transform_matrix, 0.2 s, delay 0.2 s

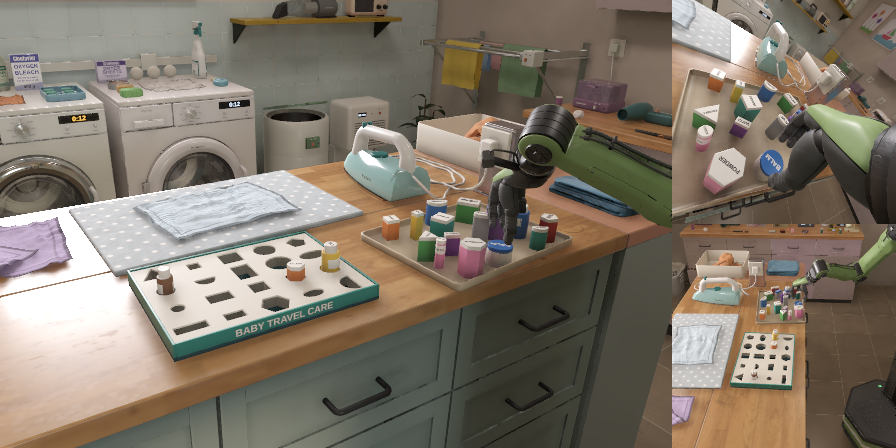R 444 -399 72, -1 -3 -100, 51 -86 2, 51, tips 15 13 125, 24 80 125, 6 80 125, -10 40 66. Base. Camera 214 550 467, 47 -79 -39, -85 -52 2
matrix: 0.861 0.509 -0.010 0.444 0.508 -0.861 -0.032 -0.399 -0.025 0.023 -0.999 0.072; gripper: 0.051; thumb: 0.015 0.013 0.125; index: 0.024 0.080 0.125; middle: 0.006 0.080 0.125; ring: -0.010 0.040 0.066
base: 0.000 0.000 0.000

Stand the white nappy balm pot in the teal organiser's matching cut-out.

matrix: 0.860 0.509 -0.009 0.444 0.509 -0.860 -0.026 -0.399 -0.021 0.018 -1.000 0.062; thumb: 0.015 0.014 0.125; middle: 0.006 0.080 0.126; ring: -0.010 0.041 0.066
base: 0.000 0.000 -0.001
